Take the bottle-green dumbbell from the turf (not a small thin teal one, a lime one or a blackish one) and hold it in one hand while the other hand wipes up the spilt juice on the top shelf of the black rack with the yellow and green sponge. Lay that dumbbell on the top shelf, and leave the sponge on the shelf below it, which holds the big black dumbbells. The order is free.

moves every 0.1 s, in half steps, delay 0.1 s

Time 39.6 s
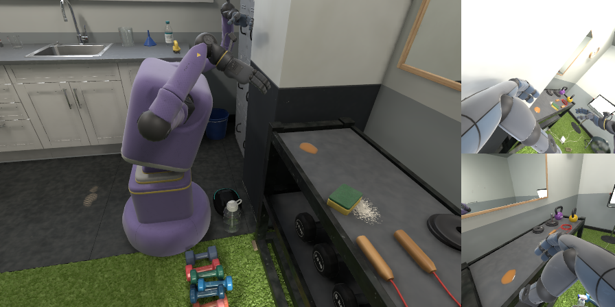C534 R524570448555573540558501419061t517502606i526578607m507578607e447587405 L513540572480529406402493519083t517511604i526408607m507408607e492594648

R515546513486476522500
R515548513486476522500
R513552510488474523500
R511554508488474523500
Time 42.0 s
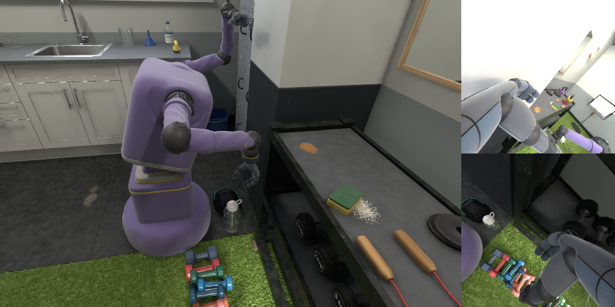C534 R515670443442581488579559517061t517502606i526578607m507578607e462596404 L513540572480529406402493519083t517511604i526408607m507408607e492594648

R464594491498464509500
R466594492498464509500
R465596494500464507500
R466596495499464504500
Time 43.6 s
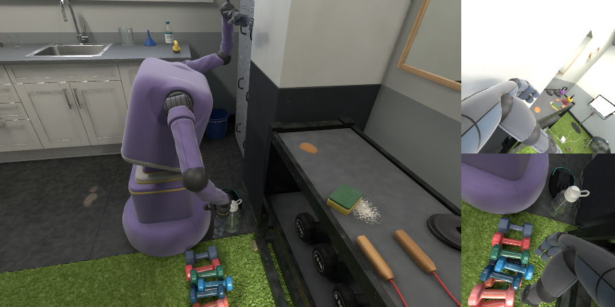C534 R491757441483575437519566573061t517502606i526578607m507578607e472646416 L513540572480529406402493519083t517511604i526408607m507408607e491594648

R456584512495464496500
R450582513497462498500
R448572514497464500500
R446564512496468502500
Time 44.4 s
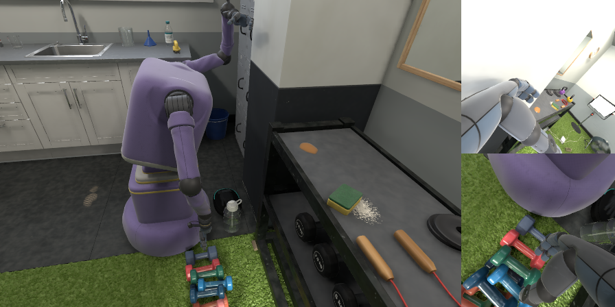C534 R473785445513572432487569571061t517502606i526578607m507578607e464669434 L513540572480529406402493519083t517511604i526408607m507408607e491594648

R497498500
hold
hold
hold
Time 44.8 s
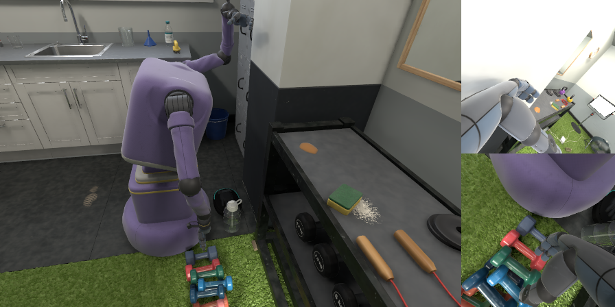C534 R472786445514572432487569571061t517502606i526578607m507578607e463669435 L513540572480529406402493519083t517511604i526408607m507408607e491594648

hold
R500496500
hold
hold
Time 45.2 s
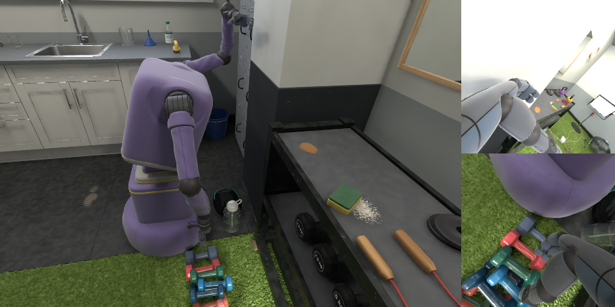C534 R473786445514572432487569571061t517502606i526578607m507578607e464669435 L513540572480529406402493519083t517511604i526408607m507408607e492594648

R499496502
R497502500 L499504502
R496514499499500502500e503518500 L503516502e510524500
R494530501500500503500e500536497 L505532504499500502500e519540501
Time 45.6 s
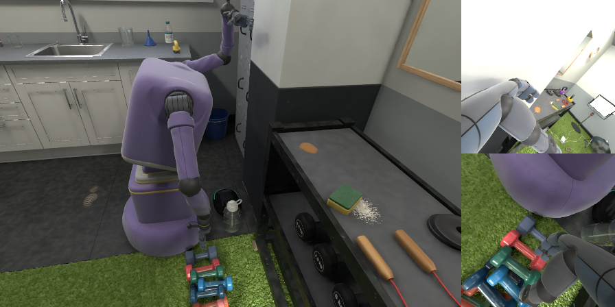C534 R472786445514572432487569571061t517502606i526578607m507578607e463669435 L513541572480529406402493519083t517511604i526408607m507408607e491595648

R497544500e496548499 L506548502e522550504
R497552500e494552508 L500552500e520554507
R496548502e497550508 L497548500e520550507
R500542500e500544503 L496542502e521544505
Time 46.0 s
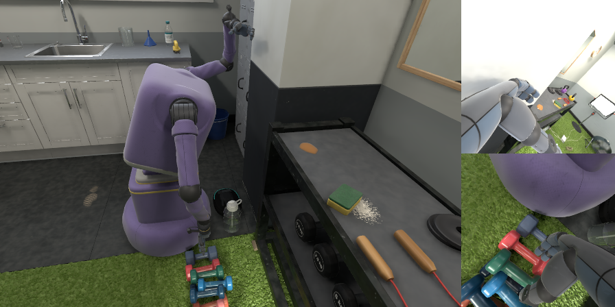C534 R471797445513572432486569571061t517502606i526578607m507578607e463679436 L515552572479528406402492519083t517511604i526408607m507408607e496605650

R499538502e500542500 L494538501e519542504
R499538502e499542502 L494536498e518538506
R502536501e499540502 L493534500e518536506
R503530502e500536497 L493528500501500498500e516532505
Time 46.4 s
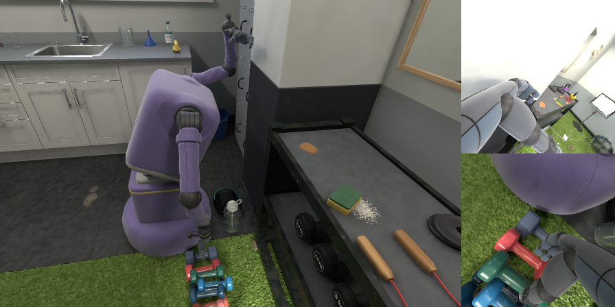C534 R472806445513572432486569571061t517502606i526578607m507578607e462688436 L515561572479528406402492519083t517511604i526408607m507408607e499614651

R503520502e497528490 L490516500e515520503
R504506501500500497500 L488502499
hold
hold
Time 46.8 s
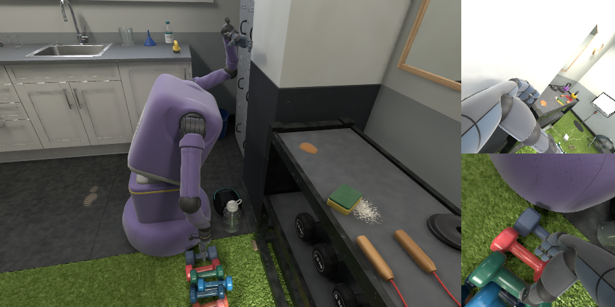C534 R473810445513572432487569571061t517502606i526578607m507578607e461694434 L513564572480529406402493519083t517511604i526408607m507408607e502617652

L500502500
hold
hold
hold
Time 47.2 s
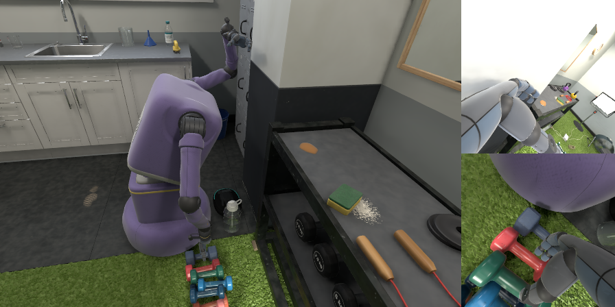C534 R473810445513572432487569571061t517502606i526578607m507578607e461694435 L513564572480529406402493519083t517511604i526408607m507408607e502617652

hold
hold
hold
hold
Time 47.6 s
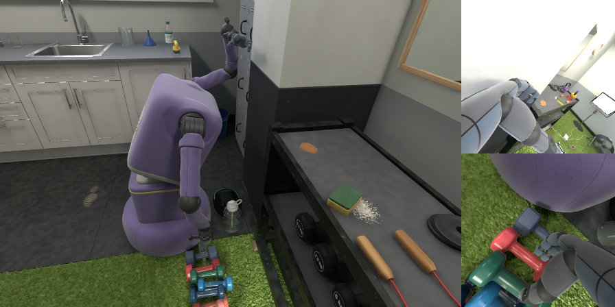C534 R473810445513572432487569571061t517502606i526578607m507578607e461694435 L513564572480529406402493519083t517511604i526408607m507408607e502617652

hold
Re486502505
Re472504507
Re468506509
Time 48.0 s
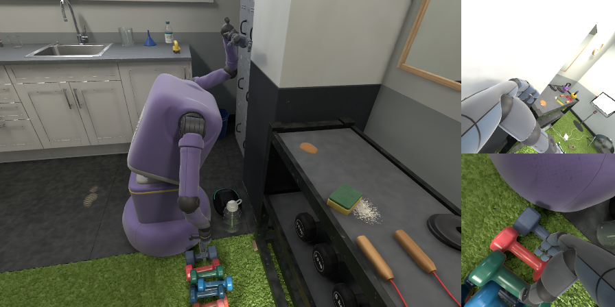C534 R473810445514572432487569571061t517502606i526578607m507578607e460694435 L513564572480529406402493519083t517511604i526408607m507408607e502617652

R499498502e472506511
Re470506513
R499498502e471506516
Re471506516
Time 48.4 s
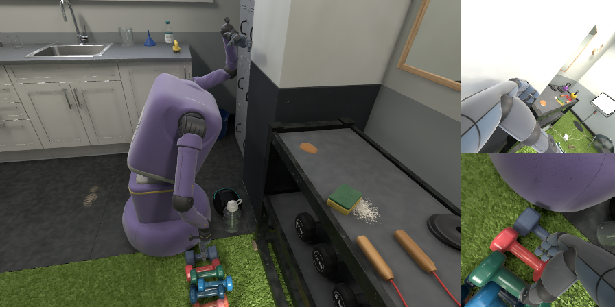C534 R473810445513572432487569571061t517502606i526578607m507578607e453695437 L513564572480529406402493519083t517511604i526408607m507408607e502617652

Re473508517
R502502494e484508515
R510510480499500502500e508510513
R514518468496500502500
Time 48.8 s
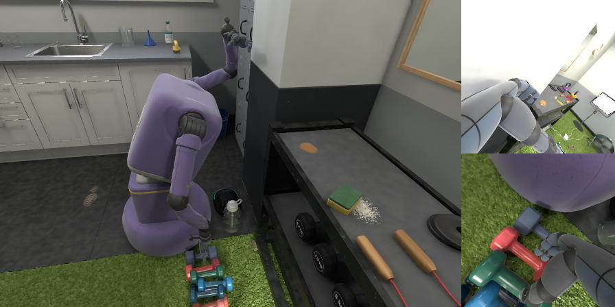C534 R473811444513572432486569571061t517502606i526578607m507578607e448696440 L513564572480529406402493519083t517511604i526408607m507408607e502617652

R516520465495500504500
R513522465496500505500
R513522465498500503500
R512520467496500502500
